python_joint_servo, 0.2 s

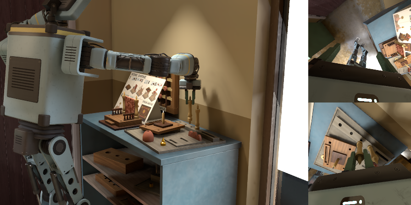R joints 87 56 -80 65 83 -87 -15, 528 -492 166, 0 -1 -100, 41 -91 1, 23. L joints 127 62 -85 118 116 -108 89, 334 293 422, 0 0 -100, 46 -89 0, 110. Torso joints 511. Base. Camera -1262 -1600 610, 78 59 -21, 60 -80 0
right.servo_j([1.518, 0.969, -1.392, 1.140, 1.447, -1.522, -0.260])
right.gripper.move(0.023)
left.servo_j([2.211, 1.083, -1.487, 2.063, 2.027, -1.893, 1.545])
left.gripper.move(0.110)
torso.move(0.511)
base.move(0.000, 0.000, 0.000)

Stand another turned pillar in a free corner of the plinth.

right.servo_j([1.563, 1.025, -1.422, 1.324, 1.475, -1.555, -0.111])
right.gripper.move(0.000)
left.servo_j([2.212, 1.084, -1.486, 2.063, 2.027, -1.894, 1.545])
